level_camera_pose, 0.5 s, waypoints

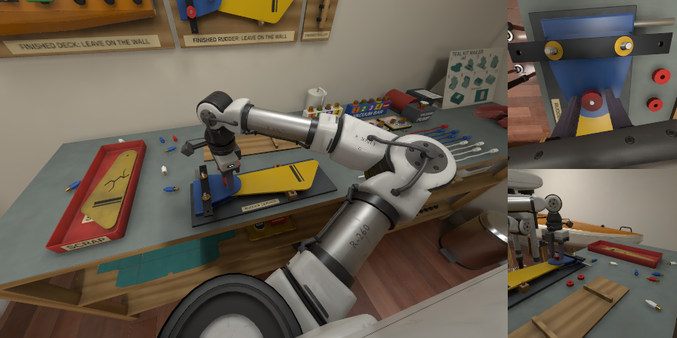R -81 398 352, 0 100 0, -44 0 90, 38. Base. Camera 474, 0 71 71, 100 0 0
R480599338500600500456500590038 B500500500

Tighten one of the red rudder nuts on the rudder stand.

R480599338500600500400500496038
